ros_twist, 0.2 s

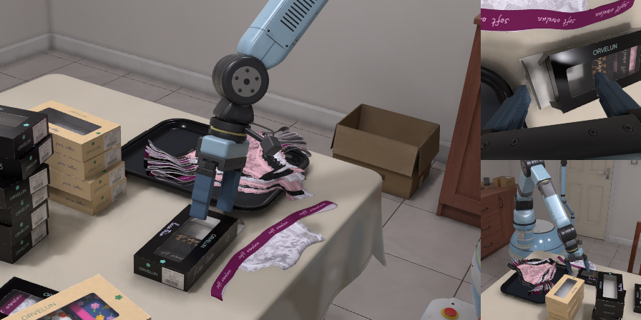R 583 637 45, -3 35 -93, -8 93 36, 94. Camera 45 1516 687, 43 -77 -47, -86 -51 6

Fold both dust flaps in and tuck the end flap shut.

twist: {linear: {x: -0.005, y: 0.016, z: -0.047}, angular: {x: 0.04, y: -0.02, z: 0.04}}
gripper: {position: 0.094}
